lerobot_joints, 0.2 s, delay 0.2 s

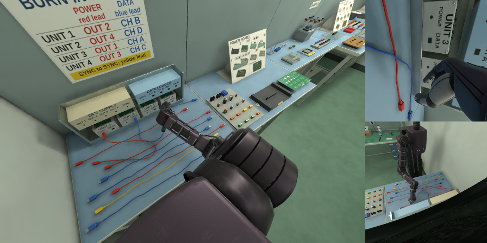R joints 9 22 -10 96 -23 -69 -3, 497 -354 937, 0 -74 -67, 100 4 -3, 15, tips 13 20 104, 13 59 106, 6 36 62, -8 34 56, -18 33 50. Torso joints 815. Base. Head -45 55. Camera 101 -53 1525, 41 -40 -82, -71 -71 0
{"j1.pos": 8.8, "j2.pos": 22.3, "j3.pos": -9.6, "j4.pos": 96.4, "j5.pos": -23.4, "j6.pos": -68.6, "j7.pos": -3.4, "grip.pos": 19, "thumb_x.pos": 13.2, "thumb_y.pos": 19.6, "thumb_z.pos": 104.5, "index_x.pos": 12.8, "index_y.pos": 59.2, "index_z.pos": 105.5, "middle_x.pos": 5.5, "middle_y.pos": 36.2, "middle_z.pos": 62.3, "ring_x.pos": -8.3, "ring_y.pos": 33.5, "ring_z.pos": 55.8, "little_x.pos": -17.7, "little_y.pos": 32.8, "little_z.pos": 50.1, "t1.pos": 814.7, "forward.pos": 0.0, "left.pos": 0.0, "turn_left.pos": 0.0, "pan.pos": -44.9, "tilt.pos": 55.1}

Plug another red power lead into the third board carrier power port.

{"j1.pos": 10.3, "j2.pos": 25.0, "j3.pos": -3.1, "j4.pos": 83.9, "j5.pos": -24.7, "j6.pos": -61.4, "j7.pos": 3.2, "grip.pos": 19, "thumb_x.pos": 13.9, "thumb_y.pos": 19.1, "thumb_z.pos": 104.5, "index_x.pos": 12.7, "index_y.pos": 59.0, "index_z.pos": 105.5, "middle_x.pos": 5.5, "middle_y.pos": 36.3, "middle_z.pos": 62.5, "ring_x.pos": -8.4, "ring_y.pos": 33.6, "ring_z.pos": 55.7, "little_x.pos": -17.4, "little_y.pos": 32.7, "little_z.pos": 50.2, "t1.pos": 814.7, "forward.pos": 0.2, "left.pos": -0.1, "turn_left.pos": 0.0, "pan.pos": -44.8, "tilt.pos": 55.0}
